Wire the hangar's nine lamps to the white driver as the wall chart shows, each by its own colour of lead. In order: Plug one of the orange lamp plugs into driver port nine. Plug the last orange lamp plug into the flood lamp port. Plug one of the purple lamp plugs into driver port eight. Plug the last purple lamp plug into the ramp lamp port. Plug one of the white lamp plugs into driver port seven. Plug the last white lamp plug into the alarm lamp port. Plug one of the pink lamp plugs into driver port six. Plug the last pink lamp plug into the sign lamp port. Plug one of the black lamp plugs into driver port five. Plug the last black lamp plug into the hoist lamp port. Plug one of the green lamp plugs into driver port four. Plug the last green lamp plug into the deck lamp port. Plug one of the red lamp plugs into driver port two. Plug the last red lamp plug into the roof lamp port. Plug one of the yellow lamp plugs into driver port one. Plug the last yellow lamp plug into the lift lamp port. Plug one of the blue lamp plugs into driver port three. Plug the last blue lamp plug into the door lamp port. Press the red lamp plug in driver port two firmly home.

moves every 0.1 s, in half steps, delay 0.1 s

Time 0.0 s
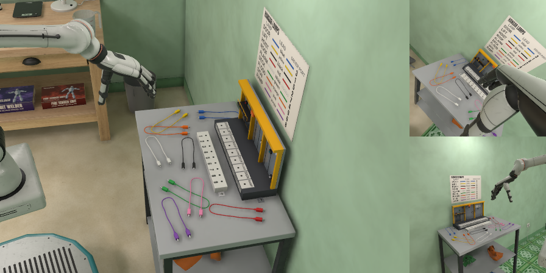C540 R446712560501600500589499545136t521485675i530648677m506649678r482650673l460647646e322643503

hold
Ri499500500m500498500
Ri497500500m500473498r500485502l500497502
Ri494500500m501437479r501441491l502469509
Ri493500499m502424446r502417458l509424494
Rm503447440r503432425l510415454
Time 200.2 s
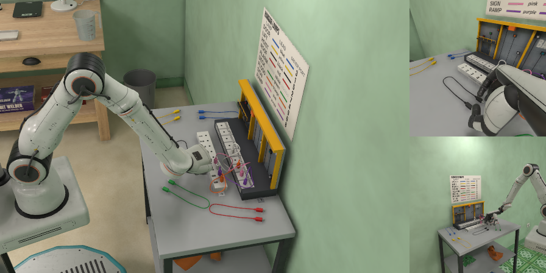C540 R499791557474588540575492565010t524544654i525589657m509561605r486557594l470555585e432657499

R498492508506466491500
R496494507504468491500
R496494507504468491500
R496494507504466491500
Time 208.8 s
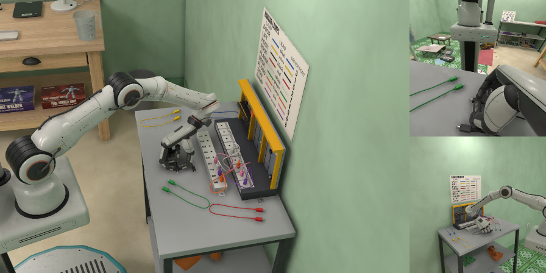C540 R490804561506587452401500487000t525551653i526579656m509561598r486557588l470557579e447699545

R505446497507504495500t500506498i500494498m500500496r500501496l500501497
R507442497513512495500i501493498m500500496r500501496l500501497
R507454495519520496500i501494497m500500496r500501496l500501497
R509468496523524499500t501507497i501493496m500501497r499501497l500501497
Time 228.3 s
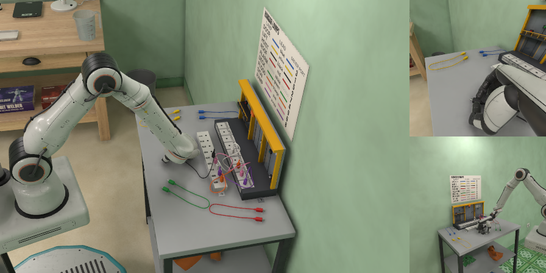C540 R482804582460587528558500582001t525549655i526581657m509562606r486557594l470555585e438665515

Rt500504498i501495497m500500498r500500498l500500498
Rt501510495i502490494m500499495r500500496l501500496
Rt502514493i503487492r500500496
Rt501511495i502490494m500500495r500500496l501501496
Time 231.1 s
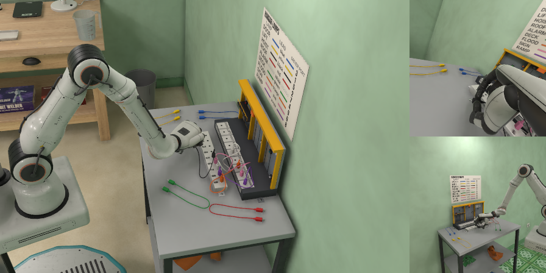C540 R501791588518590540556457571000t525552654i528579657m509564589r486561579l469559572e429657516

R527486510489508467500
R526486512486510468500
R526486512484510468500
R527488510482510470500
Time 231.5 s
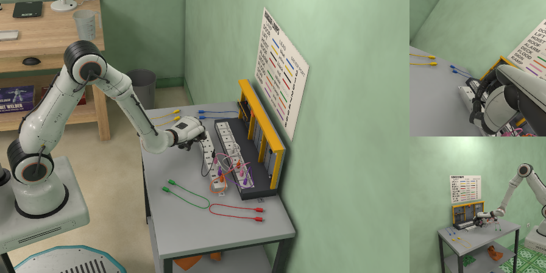C540 R508788590539587531550452572000t525552654i528579657m509564589r486561579l469559572e427657519

R527488510480512471500
R526486512479512473500
R526486514477512473500
R528486512477512475500
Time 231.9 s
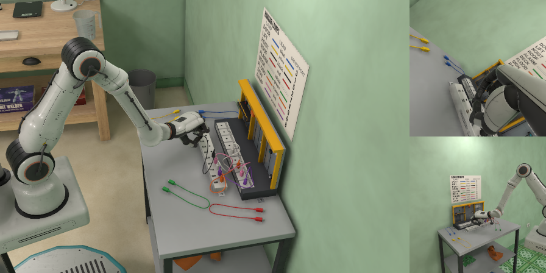C540 R515785591559580515546452575000t525552654i528579657m509564589r486561579l469559572e424658524

R530484513474512476500
R528486512474514478500
R528486514474516480500t503513494
R530484514473518482500
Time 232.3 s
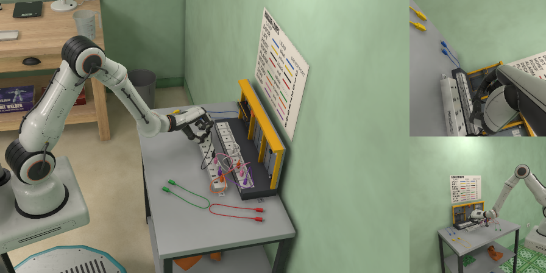C540 R523782593572569494546459579000t525552654i528579657m509564589r486561579l469559572e423660531

R534484515472518486500
R534484515473520490500
R536482516473522492500
R534482515475522495500
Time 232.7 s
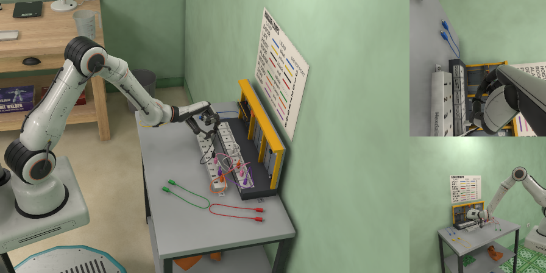C540 R530779594575559470554471579000t525552654i528579657m509564589r486561579l469559572e423665539

R536482516476522499500
R536484516479522504500
R532484513484520507500
R527490510490514508500
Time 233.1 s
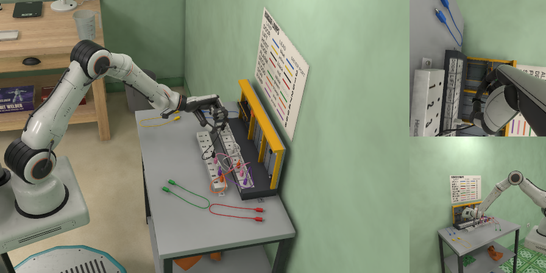C540 R539776596566551445569487571000t525552654i528579657m509564589r486561579l469559572e426674547

R521498508492510509500
R513504505495506505500
hold
Rt504512495i500488493
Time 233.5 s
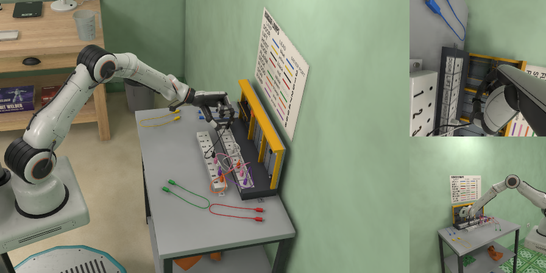C540 R542776598559551438574495567000t525552654i528579657m509564589r486561579l469559572e427678550

Rt503507497i499492495r500501499
Rt502505498i499494497
hold
R500500498t501507497
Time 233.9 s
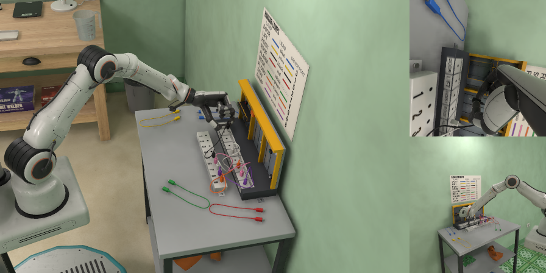C540 R542776598560551438574495567000t527551654i526579656m509564589r486561579l469559572e427678550

R500514498495500505500t501509496i502492496
R500528498490500508500
R500532498490500508500t501511496i502490495
R500532498490500508500t501513495i502488494
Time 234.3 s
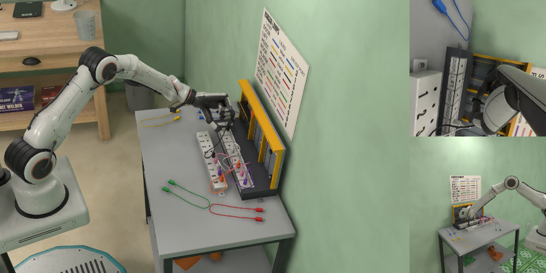C540 R542780598557550435574501567000t527551654i527579657m509564589r486561579l469559572e429682551

R500526498t501515493i502486492
R498522498t502512494i502488493
R498514498500498500500t502512495i502488494
R498510498t501510496i502490495
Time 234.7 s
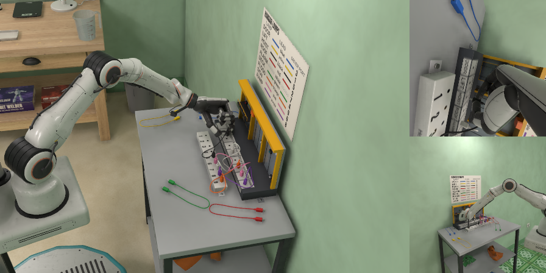C540 R542786598556549433574506567000t527551655i526579657m509564589r486561579l469559572e431685553

R498510498503500497500t501509496i502491495
R497508495507500495500
R497506495508500493500
R499508496508500493500t502511495i502489494
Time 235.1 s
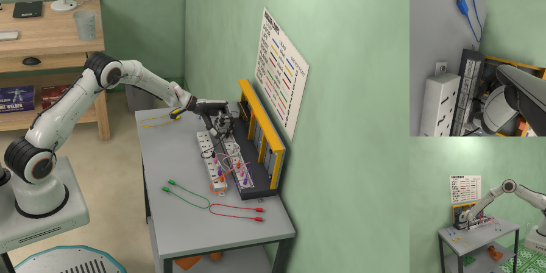C540 R542788598557550435574503567000t526551654i526579657m509564589r486561579l469559572e431685553

Rt502513494i502487493
Rt503516493i503485492
Rt503518492i503483491
Rt503519491i503481489
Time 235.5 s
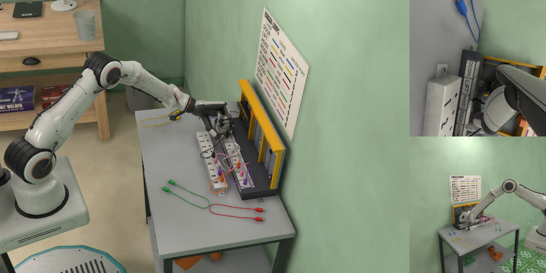C540 R542788598559550437574498567000t526551654i526579657m509564589r486561579l469559572e431685553

Rt503519490i500479487
hold
hold
hold
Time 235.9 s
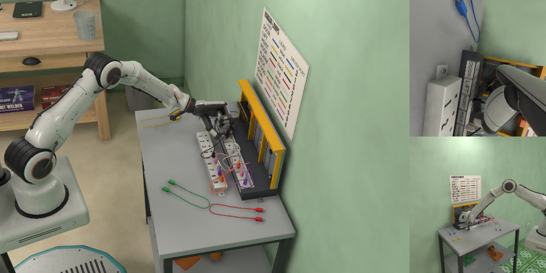C540 R542789598559550437574498567000t525552654i527579657m509564589r486561579l469559572e431686553

Rt505520490i504480488
R500502492501500496500
R500504490508500490500
R498506489513500486500
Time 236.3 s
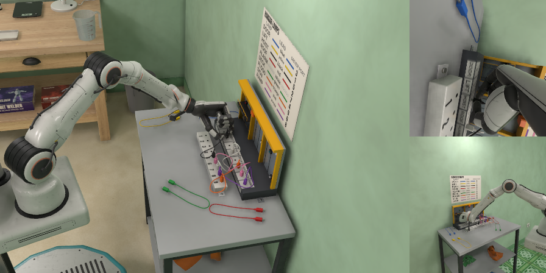C540 R542789598559550437574497567000t525552654i526579657m509564589r486561579l469559572e431685553

R498508491508500490500
R500512492503502495500
R500514492503502497500
R500516492503500497500
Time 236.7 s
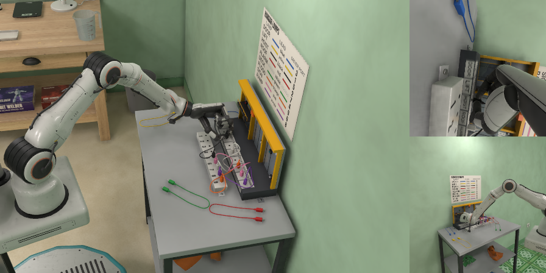C540 R542789598563549440573487567000t525552654i526579657m509564589r486561579l469559572e430686554

R500518492
R500520490500500498500
hold
R500510490500502502500
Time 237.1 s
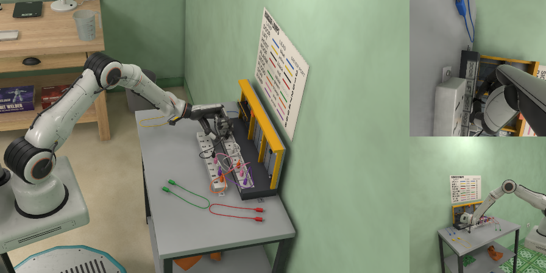C540 R542790598565549441573484567000t524552654i526579657m509564589r486561579l469559572e431686554

R502506492497502505500
R501502494492500509500
R501498494490500508500
R501496496492500507500
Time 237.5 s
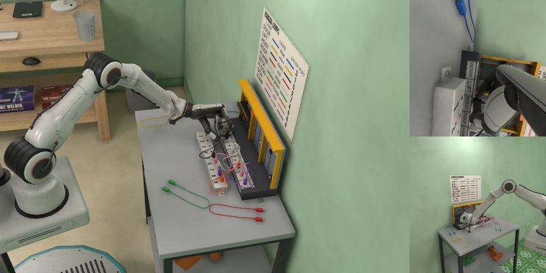C540 R542790598562550440573489567000t525552654i526579657m509564589r486561579l469559572e431686554

hold
hold
R501496494500502500500t504516492i503483490
Rt502507497i501492496
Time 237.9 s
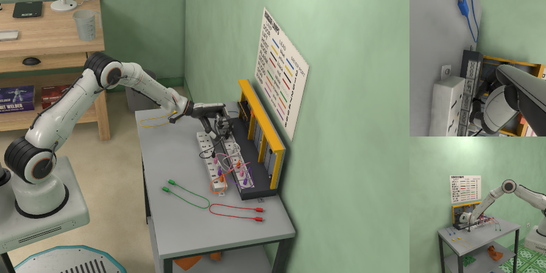C540 R542790598561549438574493567000t526552654i527579657m509564589r486561579l469559572e431686554

R501498496500500500500t499500500i501500500
Rt500499500i501501500
Rt500498500i500502500
Rt500498500i499502500
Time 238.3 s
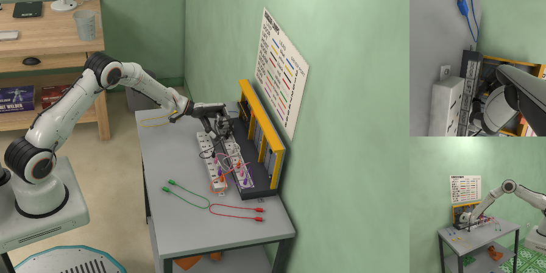C540 R542790598561550438574493567001t525550655i527580657m509564589r486561579l469559572e431686554

Rt500496500i499503500
Rt500493500i499510499m500498507r500498506l501498505
Rt499495500i499507499m500497510r500498505l500498504
Rt499498500m500497511r500497509l501497508
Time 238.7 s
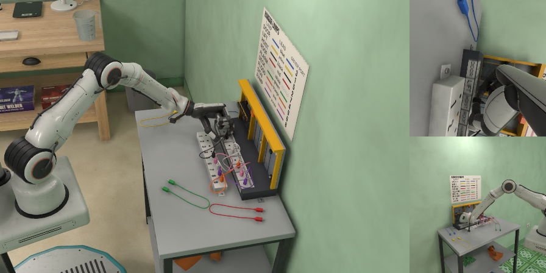C540 R542790597561550438574493567009t525544654i525588656m509563593r486560582l469558575e431686554

Rm499500509r500499506l500499505
Rr500500505l500500504
R498496498r500500503l501500502
R488488510500498500500m500500502r500500503l501500502
